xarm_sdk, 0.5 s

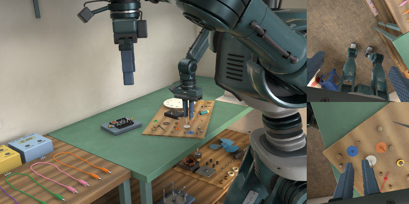R 189 -403 87, 0 0 -100, 77 -64 0, 15. L 392 140 411, 0 0 -100, 0 -100 0, 110. Base. Camera 352 837 571, -1 -95 -32, -100 3 -5
right.set_servo_cartesian([188.7, -402.7, 87.3, -180.0, 0.0, 50.4])
right.set_gripper_position(116)
left.set_servo_cartesian([391.7, 140.5, 410.5, 180.0, 0.0, 0.0])
left.set_gripper_position(850)
base.move(0.0, 0.0, 0.0)

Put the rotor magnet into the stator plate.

right.set_servo_cartesian([140.3, -384.7, 58.4, -179.7, -0.1, 52.4])
left.set_servo_cartesian([392.0, 140.5, 410.2, 180.0, 0.0, 0.0])
base.move(-0.2, -0.2, 0.0)
